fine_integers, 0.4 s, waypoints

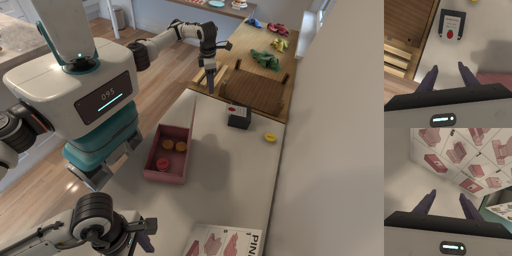R 500 -281 146, 37 -9 -93, 40 -89 24, 76. L 319 428 206, 17 12 -98, 57 -82 0, 66. Base. Camera 574 -253 740, -28 58 -77, 85 51 8
49986,-28120,14610,28474,6638,5113,7648,31920,42818,20625,-29216,-9233,-3024,6565,0,0,0

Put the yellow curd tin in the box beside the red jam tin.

49964,-28112,14641,28473,6637,5120,7648,44727,44504,16111,-29477,-7877,-4121,6620,74,8,-4
